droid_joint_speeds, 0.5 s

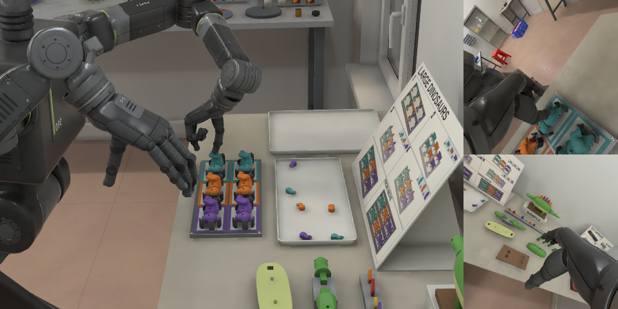R joints 93 89 -47 120 -88 94 -149, 356 -398 334, 0 0 -100, 100 0 0, 96, tips 15 -12 123, 21 106 124, 4 106 125, -13 107 122, -28 104 102. L joints 101 46 -113 109 115 -98 -139, 324 241 65, -1 -4 -100, 95 -30 0, 20, tips 15 -22 125, 15 -71 126, 6 -44 74, -10 -40 66, -21 -39 60. Torso joints 259. Base. Camera 599 -1266 827, -12 88 -46, 99 12 -4

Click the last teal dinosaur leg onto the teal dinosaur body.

[0.00, -0.01, 0.00, 0.00, -0.01, 0.00, 0.01, 0.00, 0.000, 0.000, 0.000, 0.000, 0.000, 0.000, 0.000, 0.000, 0.000, 0.000, 0.000, 0.000, 0.000, 0.000, 0.000, -0.02, -0.02, -0.04, -0.01, -0.02, 0.04, -0.01, 0.80, 0.000, 0.000, 0.000, 0.000, 0.000, 0.000, 0.000, 0.000, 0.000, 0.000, 0.000, 0.000, 0.000, 0.000, 0.000, 0.002, 0.000, 0.000, 0.000]
